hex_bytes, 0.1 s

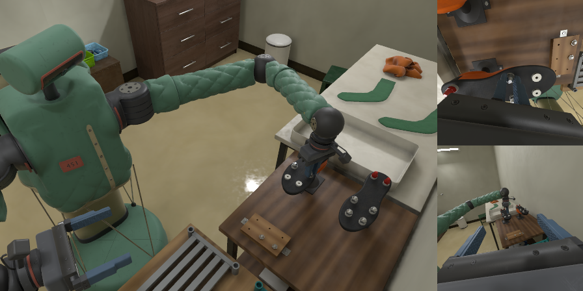R -192 521 295, 85 7 52, 52 -9 -85, 110. L 306 757 658, 0 100 0, -89 0 -45, 15. Camera 928, 0 70 72, 100 -1 0

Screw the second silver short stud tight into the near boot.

8008008008008008000008018008008007FEAB0EFF
